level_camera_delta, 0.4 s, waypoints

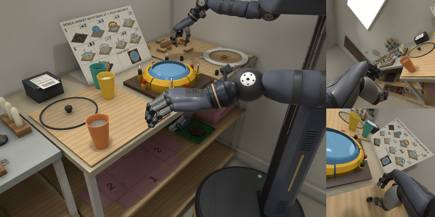R 89 488 1314, 0 100 0, -100 0 -5, 30, tips 14 24 125, 24 70 125, 6 70 125, -10 40 66, -21 39 59. L -3 396 520, -50 86 1, 86 50 -2, 44, tips 15 -18 124, 21 -76 125, 4 -77 125, -12 -77 121, -27 -78 109. Base. Camera 1396, 0 56 83, 100 1 0

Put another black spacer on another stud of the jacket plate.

R510528513500489500500t500500500r500500500l500500499 L500500500500500500501t500500500i500500500m500500500r500500500l500500500 B500500500
